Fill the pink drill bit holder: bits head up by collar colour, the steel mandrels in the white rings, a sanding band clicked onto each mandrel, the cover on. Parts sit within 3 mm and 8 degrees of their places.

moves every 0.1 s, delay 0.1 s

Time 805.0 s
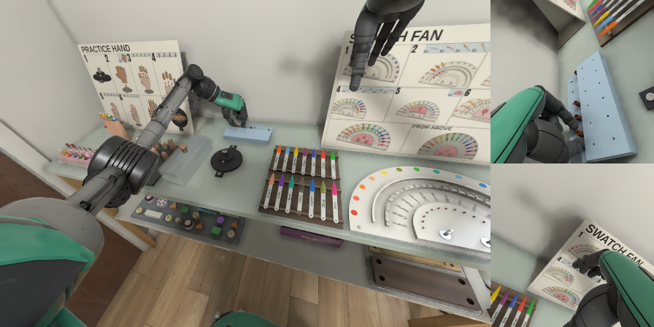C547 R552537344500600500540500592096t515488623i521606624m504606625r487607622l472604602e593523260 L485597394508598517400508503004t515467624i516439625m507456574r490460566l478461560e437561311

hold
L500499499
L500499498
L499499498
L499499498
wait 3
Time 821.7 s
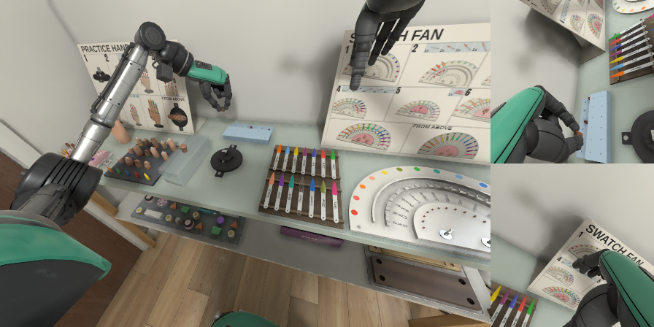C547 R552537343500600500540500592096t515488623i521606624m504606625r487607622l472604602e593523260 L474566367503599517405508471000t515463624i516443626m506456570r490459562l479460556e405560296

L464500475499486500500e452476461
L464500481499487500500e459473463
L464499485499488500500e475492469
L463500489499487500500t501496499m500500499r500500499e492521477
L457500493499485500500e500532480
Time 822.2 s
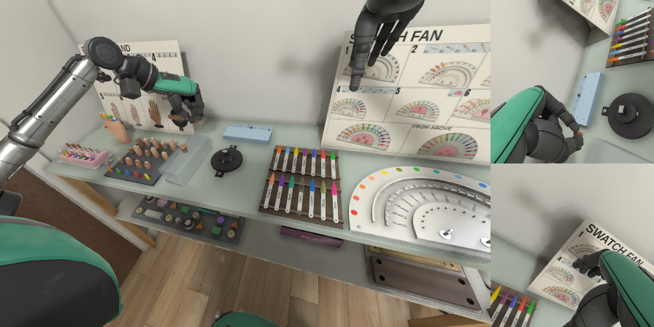C547 R552538344500600500540500592096t515488623i521606624m504606625r487607622l472604602e593523260 L457566358500599517414509450000t515463624i516443626m506456570r490459562l479460556e390556280

L449501497499483500500
L442501500499481500500
L439501503499479501500
L439501506499479501500
L439501509499479501500
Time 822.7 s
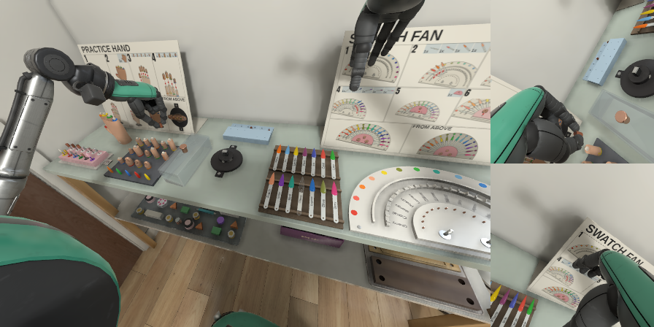C547 R552537344500600500540500592096t515488623i521606624m504606625r487607622l472604602e593523260 L429566358495599516435509425000t515463624i516443626m506456569r490459561l479460556e390569270

L439502510499479501500
L439502510499479501500
L439502509499479501500
L438502509499480501500
L438502510500480501500
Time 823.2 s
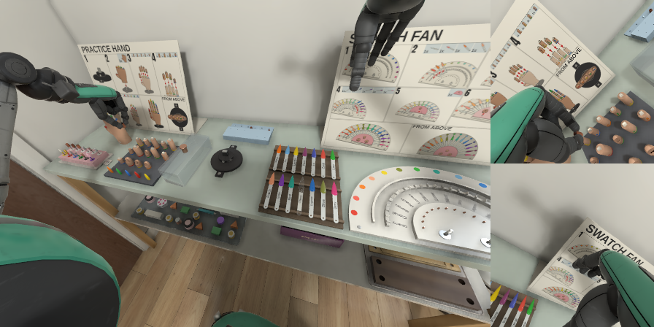C547 R552537344500600500540500592096t515488623i521606624m504606625r487607622l472604602e593523260 L399566362490599512465508407000t515463624i516443626m506456569r490459561l479460556e390569268

L438502510500480501500
L439502510500481500500
L439503510500482500500
L439506509500483501500
L440512509500483501500e495486504
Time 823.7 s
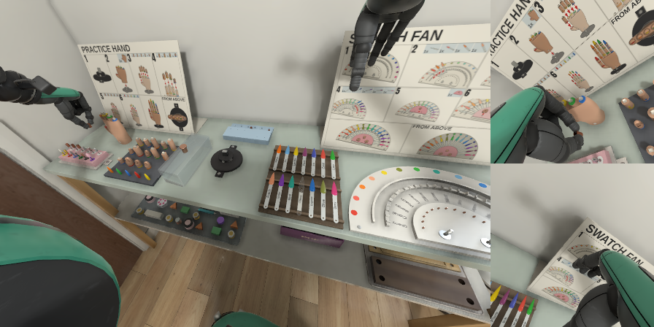C547 R552537344500600500540500592096t515488623i521606624m504606625r487607622l472604602e593523260 L369567366487599509495508400000t515463624i516443626m506456569r490459561l479460556e388565270

L446520508500484501500
L458533506500486501500
L473540503500490501500
L487537502
L496527500
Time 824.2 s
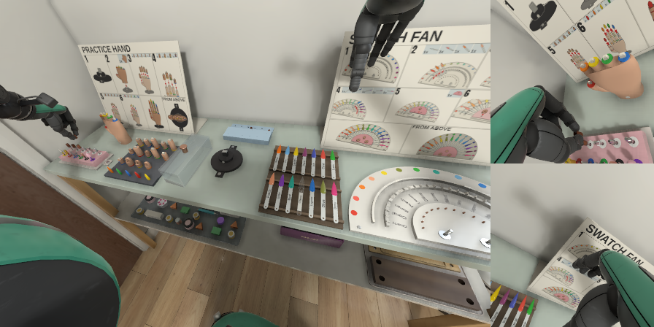C547 R552538344500600500540500592096t515488623i521606624m504606625r487607622l472604602e593523260 L351581369485599506515508401000t515463624i516443626m506456569r490459561l479460556e388565270

L500514499
hold
L500500500
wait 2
L501501498
L503502497
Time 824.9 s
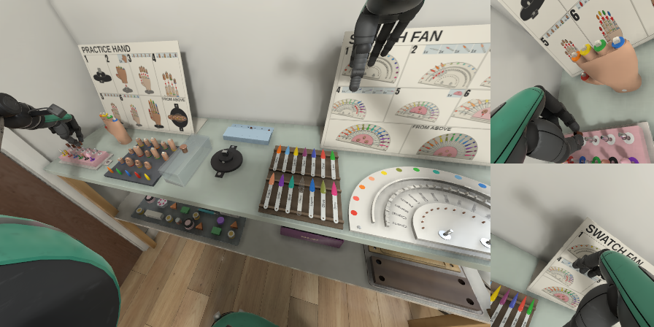C547 R552538344500600500540500592096t515488623i521606624m504606625r487607622l472604602e593523260 L350584369485599506515508401000t515463624i516443626m506456569r490459561l479460556e389567269

L503503496
L502502497
L501502498
L500502500
L500502500
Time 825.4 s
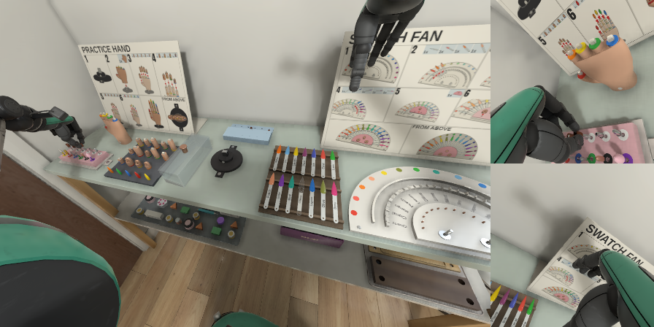C547 R552538344500600500540500592096t515488623i521606624m504606625r487607622l472604602e593523260 L351586368485599506515508401000t515463624i516443626m506456569r490459561l479460556e389568268

L500502500
L500503500
L500504500
L501504500
L501504500
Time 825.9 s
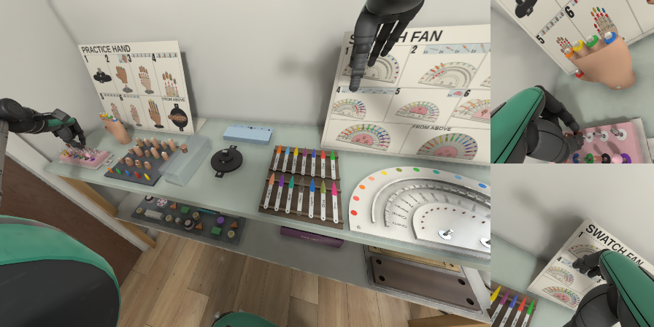C547 R552538344500600500540500592096t515488623i521606624m504606625r487607622l472604602e593523260 L351587368485599506515508401000t515463624i516443626m506456569r490459561l479460556e390569268

L501503500t501497499i500503499
L500502500t500499500i500501500
Lt500501500i500499500
Lt500501500i500499500
Lt500502500i500498500
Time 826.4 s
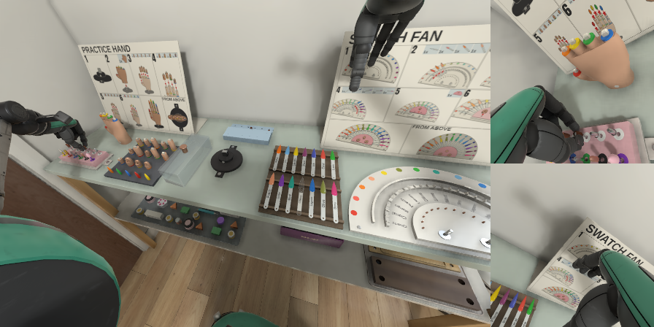C547 R552538344500600500540500592096t515488623i521606624m504606625r487607622l472604602e593523260 L352588368485599506515508401000t515464624i516443626m506456569r490459561l479460556e390569267

Lt500503500i500497500
Lt500503500i500497500
Li499497500m500500502r500500502l500500502
hold
Lm500500502r500500502
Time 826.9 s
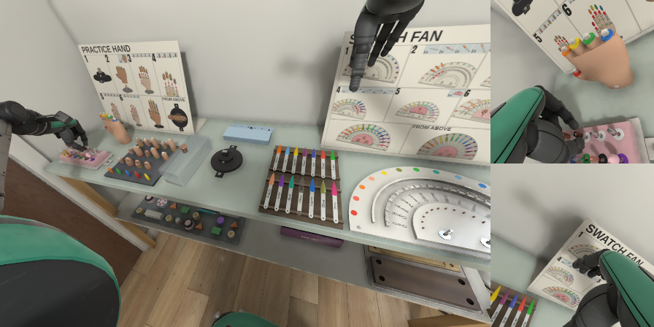C547 R552538344500600500540500592096t515488623i521606624m504606625r487607622l472604602e593523260 L352588368485599506515508401005t515467624i516439626m506456571r490459563l479460557e390569267

Lm500500502r500500502l500500502
Lm500500502r500500502
Lm500500502
Lm500500502r500501501
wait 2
L500490500t500501500
L501478499500502500500
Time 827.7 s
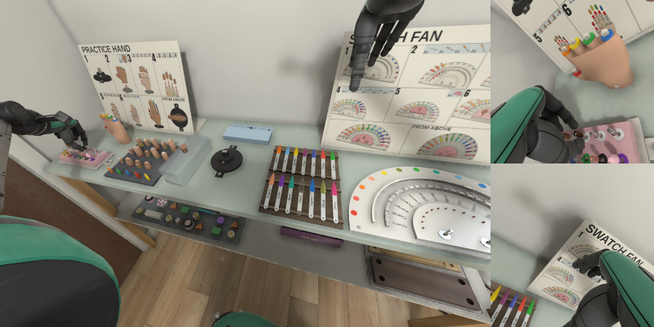C547 R552538344500600500540500592096t515488623i521606624m504606625r487607622l472604602e593523260 L352588368485599506515508401005t515467624i515438626m506456574r490460566l478460559e390569268

L504462497500507500500
L510453494500511500500
L522455488500514500500
L535464482500516500500
L547480481500518500500
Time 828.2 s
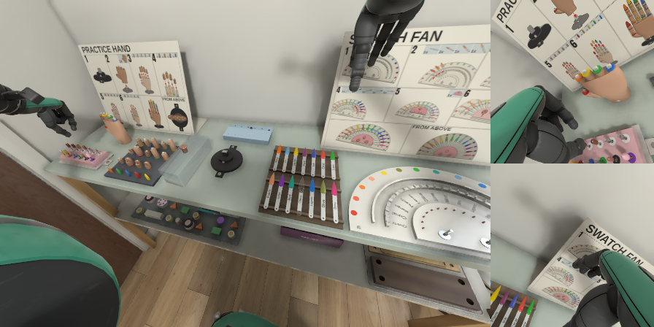C547 R552538344500600500540500592096t515488623i521606624m504606625r487607622l472604602e593523260 L360568364486599509496509400006t515468624i515438626m506456574r490460566l478460559e388565268

L555491484500519500500
L559498492500520500500e503510494
L560500499499520499500
L559500505499521499500
L558500508500521499500
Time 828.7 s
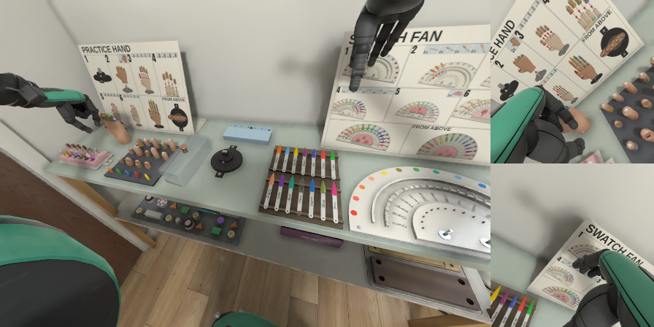C547 R552538344500600500540500592096t515488623i521606624m504606625r487607622l472604602e593523260 L388566361489598513464508407006t515468624i515438626m506456574r490460566l479460559e389569267

L557500511500521500500
L556501512500521499500
L555501513501521499500
L554501514501521499500
L554500514501521500500
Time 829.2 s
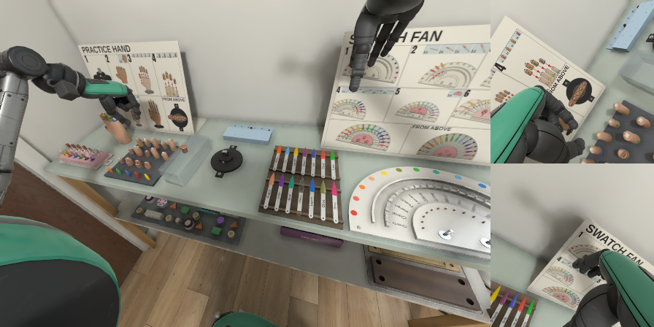C547 R552538344500600500540500592096t515488623i521606624m504606625r487607622l472604602e593523260 L416566368494598517433508426006t515468624i515438626m506456574r490460566l479460559e389564274

L553500514501520500500
L550501513501519499500
L546501512500518499500
L542501511500516499500
L541501512501516499500e524508529
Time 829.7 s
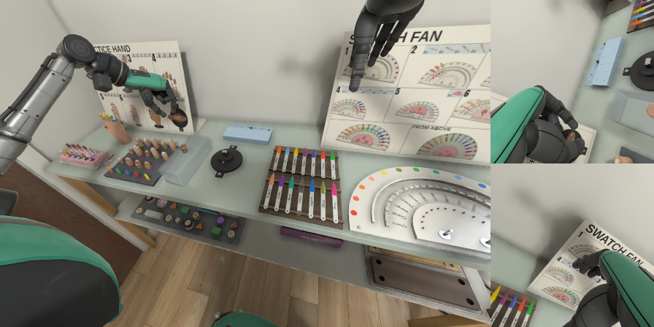C547 R552538344500600500540500592096t515488623i521606624m504606625r487607622l472604602e593523260 L440567374498598517413507451006t515468624i515438626m506456574r490460566l479460559e390550284

L545501512501516498500e535521534
L551501514501518499500
L554500514501519500500
L558500514501521500500
L559501514501520500500
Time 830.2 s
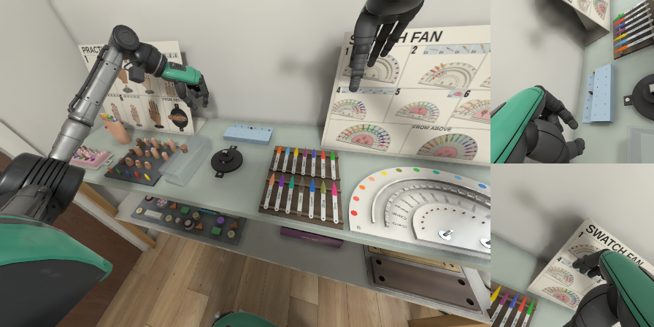C547 R552538344500600500540500592096t515488623i521606624m504606625r487607622l472604602e593523260 L465567381505598518402509481006t515468624i515438626m506456574r490460566l479460559e411557302

L559503515501520500500
L557508514501519500500
L553519513501518500500
L545532511501517501500
L531544508501515501500
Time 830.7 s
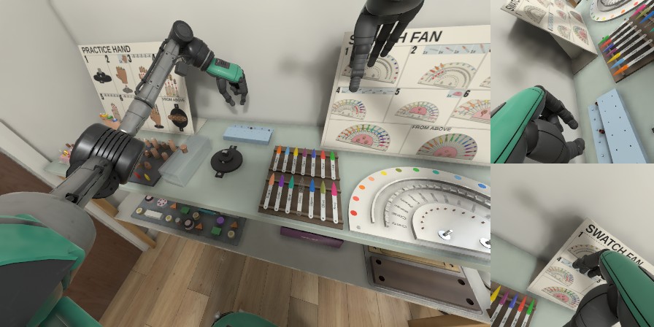C547 R552538344500600500540500592096t515488623i521606624m504606625r487607622l472604602e593523260 L492574388510598516401508514006t515468624i515438626m506456574r490460566l479460559e437553314

L518548505501513500500
L507542502
L502529501500503500500
L499515500
hold
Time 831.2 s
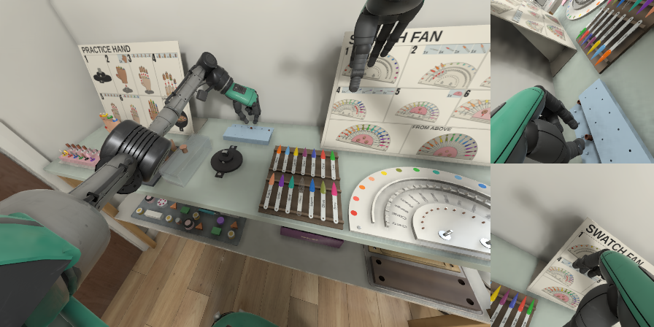C547 R552538344500600500540500592096t515488623i521606624m504606625r487607622l472604602e593523260 L497592390512598514404508526006t515468624i515438626m506456574r490460566l478460559e445555314

hold
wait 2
L500500500
L500502500
L500504500
L499506499
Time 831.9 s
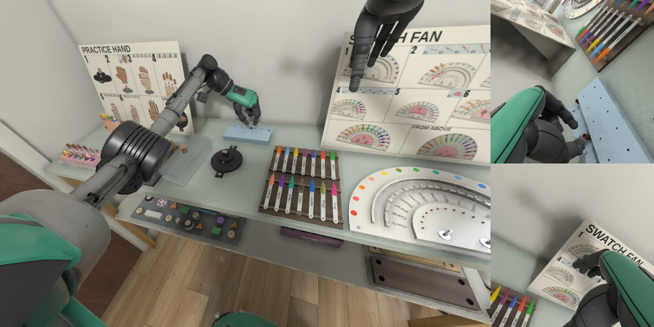C547 R552538344500600500540500592096t515488623i521606624m504606625r487607622l472604602e593523260 L497592390512598514404508526006t515468624i515438626m506456574r490460566l478460559e445555314

L499506499
L500506500
L500505500
L500505500
L500505500
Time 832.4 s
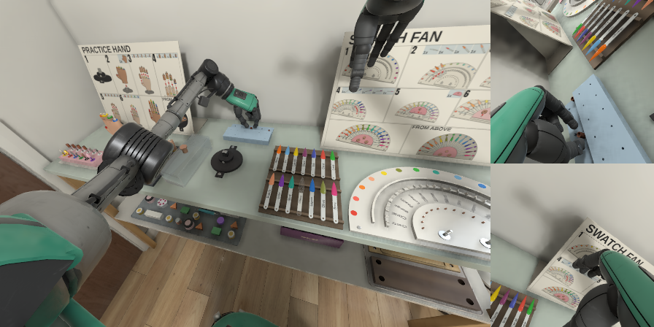C547 R552538344500600500540500592096t515488623i521606624m504606625r487607622l472604602e593523260 L497596390512598514404508526006t515468624i515438626m506456574r490460566l479460559e445556314

L500503500
hold
hold
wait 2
Lt500499500i500502500
Lt500495500i500506500
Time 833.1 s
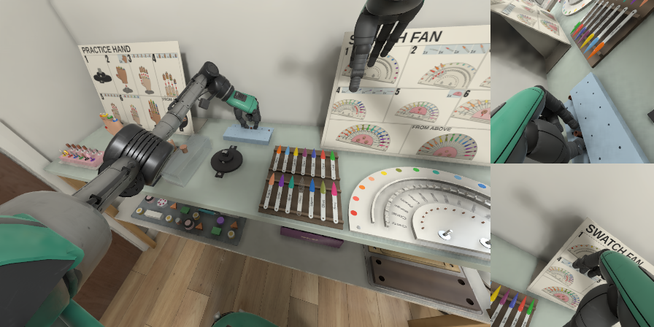C547 R552538344500600500540500592096t515488623i521606624m504606625r487607622l472604602e593523260 L497597390512598514404508526006t515468624i515439626m506456574r490460566l478460559e446557314

hold
L500500499t500495500i501507500
Lt500495500i501507499
Lt501499499i501504498
L500500500i501502498m500500499r500500499l500500499
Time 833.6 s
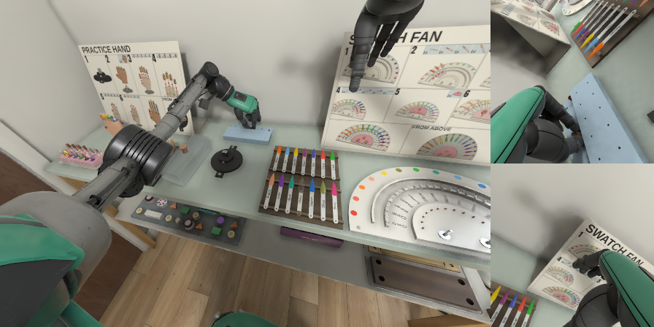C547 R552538344500600500540500592096t515488623i521606624m504606625r487607622l472604602e593523260 L497597390512598514404508526000t515464625i516445626m506456574r490460566l478460559e445557314

Lm500500498
Li500501500
Lt500498500r500499499
hold
hold
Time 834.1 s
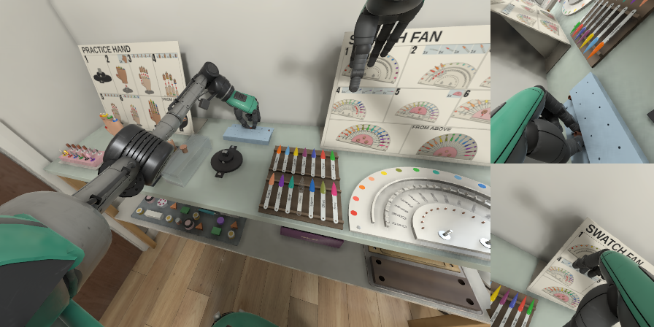C547 R552538344500600500540500592096t515488623i521606624m504606625r487607622l472604602e593523260 L497597390512598514404508526000t515465624i516444626m506456572r490459564l478460558e446557314

L500490500t500497499i500503499l501500499
L500478500500499500500t500496499i501504499m500500499r500500499
L498461499501495500500m500500498r500500498l501500498
L494451496500490500500t500496499i501504499
L484447490500485499500m500500498e466501497
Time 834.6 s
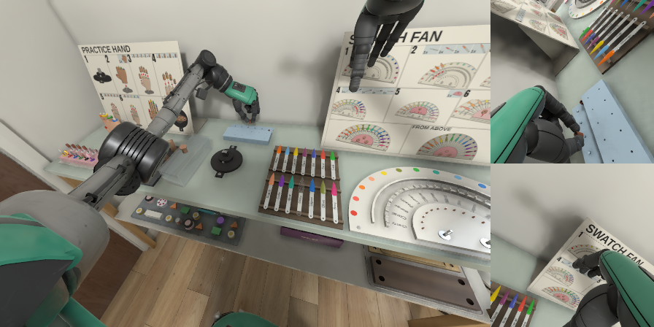C547 R552538344500600500540500592096t515488623i521606624m504606625r487607622l472604602e593523260 L496584389510598516402507519000t515464624i517444626m506456571r490459563l479460557e441555314

L475451484500483499500l500500499
L463462478500481500500
L456474473499481500500
L451486470499480499500
L450494470499480499500
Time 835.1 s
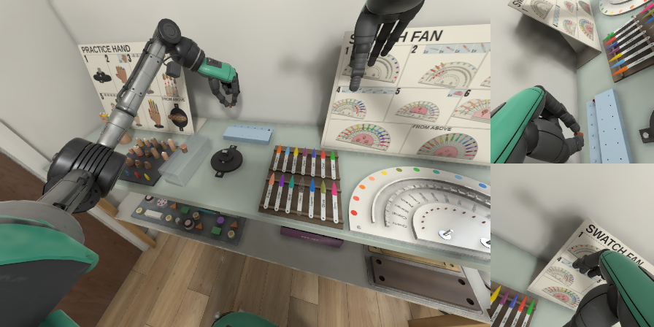C547 R552538344500600500540500592096t515488623i521606624m504606625r487607622l472604602e593523260 L478567378505598519401508487000t515464624i517444626m506456569r490459562l479460556e416559304

L449498472499479500500
L450499474499480500500
L453499478499481500500
L456499482500482500500e469497464
L455500486499482500500e488521472
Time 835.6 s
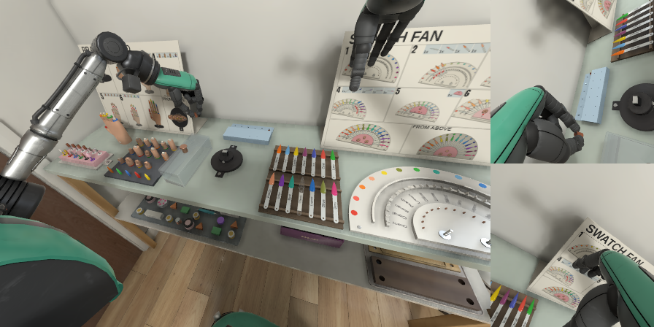C547 R552538344500600500540500592096t515488623i521606624m504606625r487607622l472604602e593523260 L454566366499598520411509455000t515464624i517444626m506456569r490459562l479460556e392555284

L451502488499481500500e497532476
L447501492499479501500e499527478
L446501493499479501500e499521480
L446500496499479501500
L447501498499479501500
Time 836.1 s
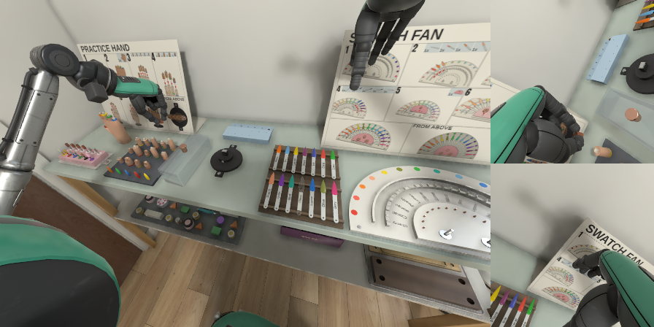C547 R552537343500600500540500592096t515488623i521606624m504606625r487607622l472604602e593523260 L429565361493598518432509428000t515464624i517444626m506456569r490459562l479460556e391568272

L446501501499479501500
L446502503499479500500
L445502505499479500500
L444502507499479501500
L443502507499479501500
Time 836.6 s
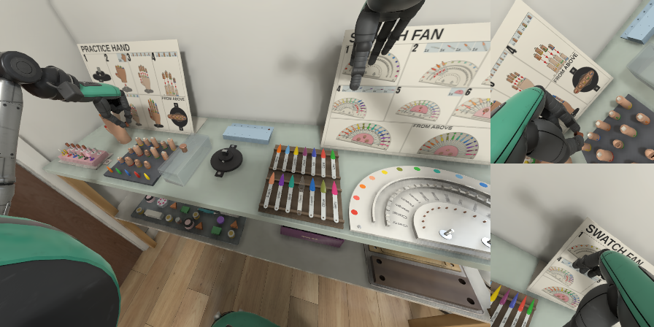C547 R552537343500600500540500592096t515488623i521606624m504606625r487607622l472604602e593523260 L402565362488598514462508408000t515464624i517444626m506456569r490459562l479460556e391571268

L442502507500479501500
L440503507500479501500
L439504508500480501500
L439509507499480500500
L441515507499481500500
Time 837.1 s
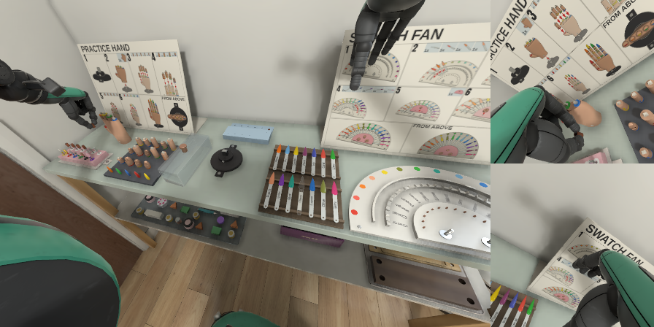C547 R552537343500600500540500592096t515488623i521606624m504606625r487607622l472604602e593523260 L373567365483598509495508400000t515464624i517444626m506456569r490459562l479460556e389567269

L450526506500483500500
L464538504500486501500e502507495
L480541502500491501500e503511492
L491534500
L498521499t502496499r500500499
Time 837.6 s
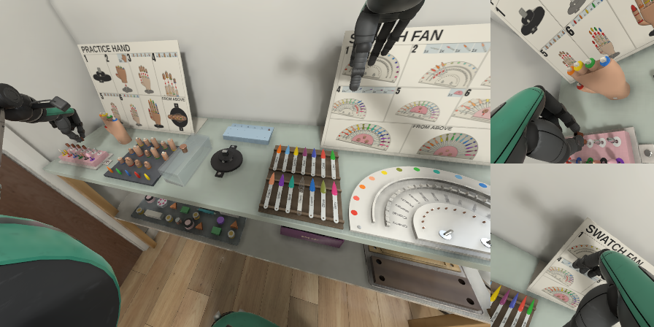C547 R552537344500600500540500592096t515488623i521606624m504606625r487607622l472604602e593523260 L357582367482598505515508401000t515464624i517444626m506456569r490459562l479460556e390570267

L500510499
hold
L500501500
hold
hold
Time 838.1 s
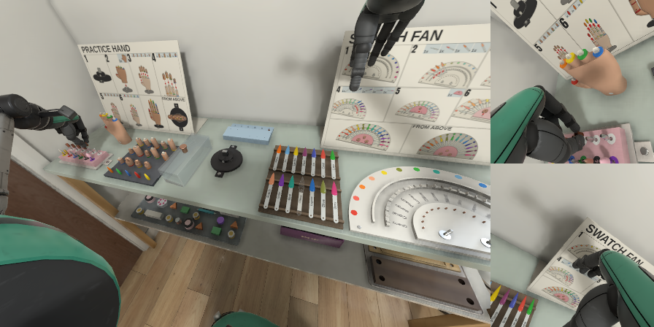C547 R552538344500600500540500592096t515488623i521606624m504606625r487607622l472604602e593523260 L357584367482598505515508401000t516464624i517444626m506456569r490460561l479460556e391571267

L502501498
L503501496
L503502496
L502502498
L501502499t499496499
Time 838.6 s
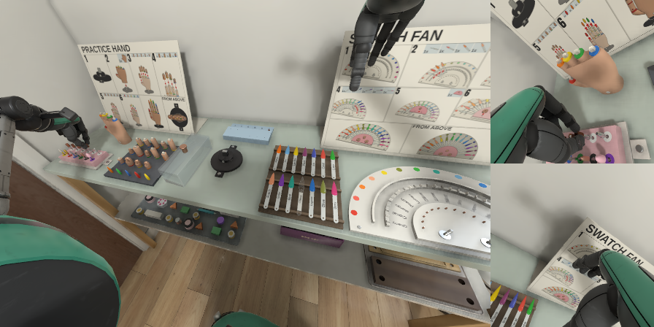C547 R552538344500600500540500592096t515488623i521606624m504606625r487607622l472604602e593523260 L358585366482598505515508401000t516464624i517444626m506456569r490460561l479460556e391572266

L500502499
L500502500
L500503500
L500504500
L500505500
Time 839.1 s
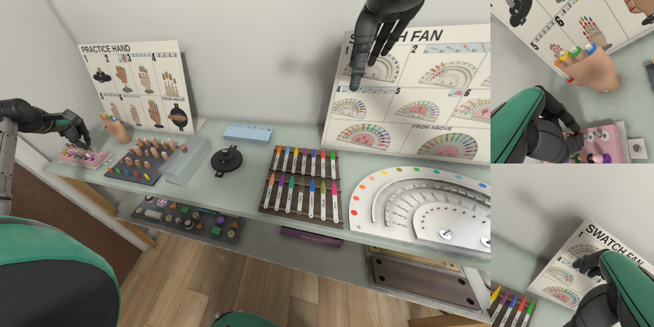C547 R552538344500600500540500592096t515488623i521606624m504606625r487607622l472604602e593523260 L358587366482598505515508401000t515464624i517444626m506456569r490460561l479460556e391573265

L500504500
L500503500
L500502500t500498499i500502499
Lt501500500i500501500
Lt500501500i500499500
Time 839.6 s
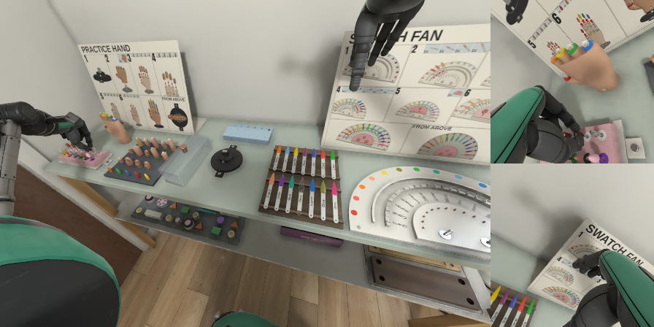C547 R552538344500600500540500592096t515488623i521606624m504606625r487607622l472604602e593523260 L358588366482598505515508401000t515464624i516444626m506456569r490460561l479460556e392574265

Lt500502500i500498500
Lt500503500i500497500
Lt500503500i500497500
Li499495500m500500501r500500501l500500501
Lt500501500i499497500m500500502r500500502l500500502
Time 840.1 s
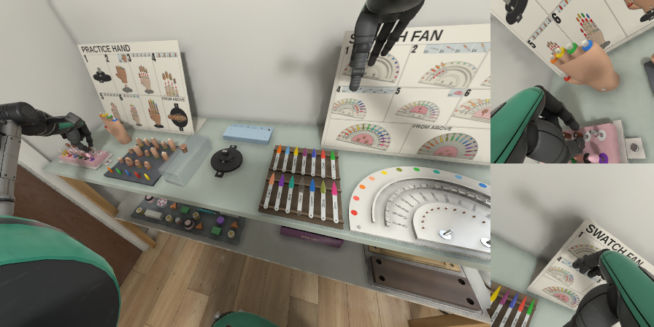C547 R552538344500600500540500592096t515488623i521606624m504606625r487607622l472604602e593523260 L358588366482598505515508401004t515468624i516440626m506456570r490460562l479460556e392574265

Lm500501503l500501502
Lm500500502r500500502l500501502
Lm500500502r500500502l500500502
Lm500499502
Lm500500502r500500502
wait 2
L500490500
L501479500500502500500
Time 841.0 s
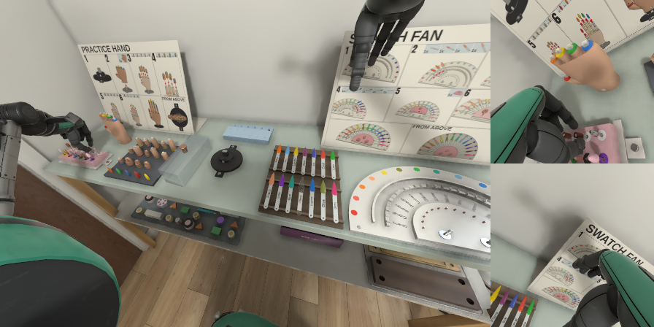C547 R552538344500600500540500592096t515488623i521606624m504606625r487607622l472604602e593523260 L358588366482598505515508401005t515468624i516439626m506457574r490460566l478461559e391573265

L504464498500506500500
L509456494499510500500
L520455488499513500500
L532462483500515499500
L544478481500517499500
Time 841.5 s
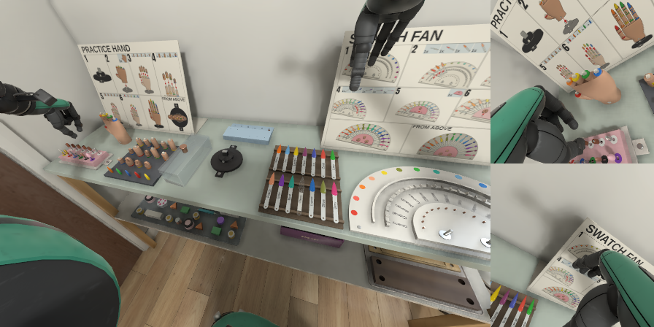C547 R552538344500600500540500592096t515488623i521606624m504606625r487607622l472604602e593523260 L366568362483598508498508400005t515468624i516438626m506457574r490460566l478461559e389568267

L552490483499518499500
L557498490498518499500
L559500496499519499500
L560500502499520499500
L559500505499520499500
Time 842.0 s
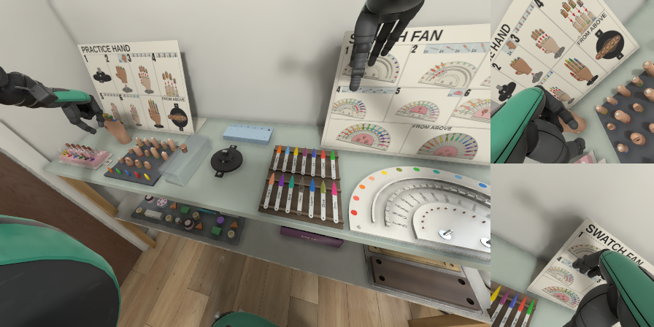C547 R552538344500600500540500592096t515488623i521606624m504606625r487607622l472604602e593523260 L393566359486598512467507406005t515468624i516438626m506457574r490460566l478461559e391572267

L558500508499520499500
L557501509500520499500e498489511
L556501510500520498500
L555500511500520498500
L555500512500521498500
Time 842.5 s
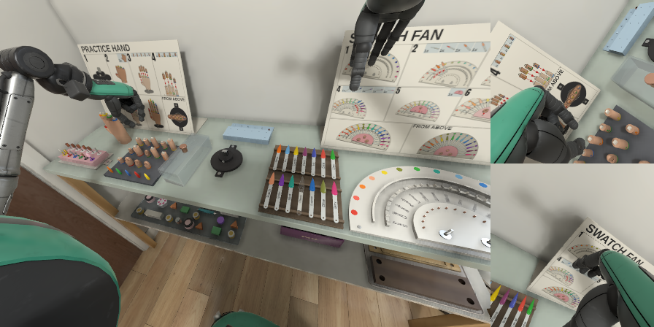C547 R552537343500600500540500592096t515488623i521606624m504606625r487607622l472604602e593523260 L421566363491599515437506422005t515468624i516438626m506457574r490460566l478461559e390566273

L555501512500521499500
L555501512500520499500
L554500512500520499500e506474525
L553500512500520498500e516487529
L554501512500520498500e529504535
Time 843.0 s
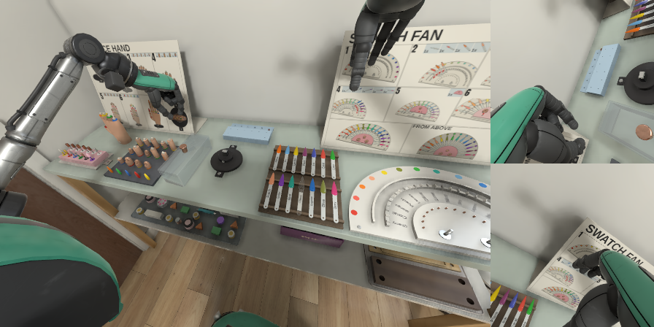C547 R552538344500600500540500592096t515488623i521606624m504606625r487607622l472604602e593523260 L448566369497599515414505449005t515468624i516438626m506457574r490460566l478461559e393554285

L556502512500520498500
L557502512500520498500
L558500512500520499500
L559499512500520499500
L559499512500519499500
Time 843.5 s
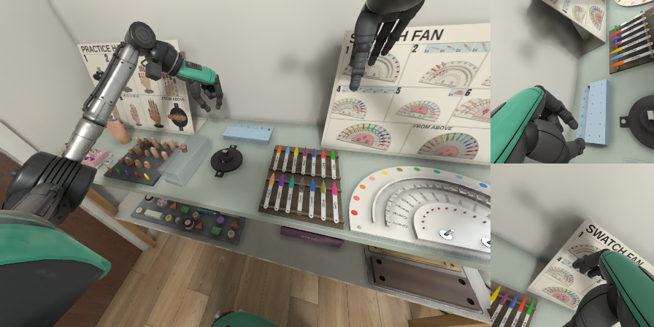C547 R552537343500600500540500592096t515488623i521606624m504606625r487607622l472604602e593523260 L476567376504599514402506481005t515468624i516438626m506457574r490460566l478461559e415559303

L558501512500519499500
L557504511500518500500
L556509511500518500500
L551521510501517499500
L543533509501516499500
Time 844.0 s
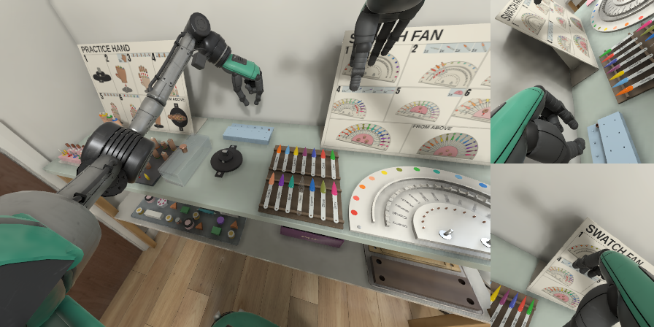C547 R552537344500600500540500592096t515488623i521606624m504606625r487607622l472604602e593523260 L504570382509599511401507513005t515468624i516438626m506457574r490460566l478461559e442553314

L529544506500514500500
L517547504500511500500
L506541502501507500500
L502528500
L499514500
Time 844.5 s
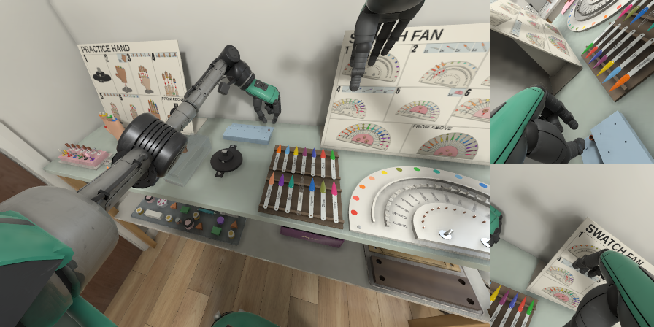C547 R552537343500600500540500592096t515488623i521606624m504606625r487607622l472604602e593523260 L513590384511599509405507530005t515468624i516438626m506457574r490460566l478461559e454553314

hold
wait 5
L500499499
hold
hold
L500499500
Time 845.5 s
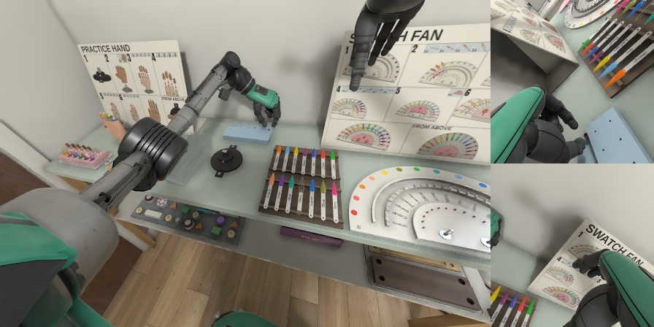C547 R552537344500600500540500592096t515488623i521606624m504606625r487607622l472604602e593523260 L513591384511599510405507529005t515468624i516438626m506457574r490460566l478461559e454555314

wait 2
L499502500
L499504500
L499506500
L500506500
L500506499
